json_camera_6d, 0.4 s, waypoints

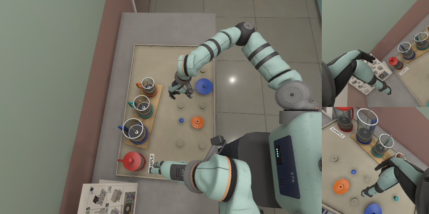R 91 -44 839, 46 49 74, -86 4 51, 46, tips 13 -2 105, 13 77 105, 5 36 63. L 33 169 515, 7 32 95, 100 4 -9, 81, tips 13 10 103, 18 -89 104, 3 -90 105. Base. Camera 1854, -7 -32 -95
{"right": {"position": [0.091, -0.044, 0.839], "rotation": [-0.218, 0.868, -0.446, -0.861, 0.045, 0.507], "gripper": 0.046, "thumb": [0.013, -0.002, 0.105], "index": [0.013, 0.077, 0.105], "middle": [0.005, 0.036, 0.063]}, "left": {"position": [0.033, 0.169, 0.515], "rotation": [0.066, -0.947, 0.314, 0.995, 0.040, -0.088], "gripper": 0.081, "thumb": [0.013, 0.010, 0.103], "index": [0.018, -0.089, 0.104], "middle": [0.003, -0.090, 0.105]}, "base": [0.000, 0.000, 0.000]}

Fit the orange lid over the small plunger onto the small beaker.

{"right": {"position": [0.130, -0.005, 0.858], "rotation": [-0.057, 0.825, -0.563, -0.944, 0.139, 0.300], "gripper": 0.038, "thumb": [0.013, 0.005, 0.105], "index": [0.013, 0.069, 0.105], "middle": [0.005, 0.036, 0.062]}, "left": {"position": [0.033, 0.169, 0.515], "rotation": [0.065, -0.947, 0.314, 0.995, 0.040, -0.088], "gripper": 0.081, "thumb": [0.013, 0.010, 0.103], "index": [0.018, -0.089, 0.104], "middle": [0.003, -0.090, 0.105]}, "base": [0.000, 0.000, 0.000]}
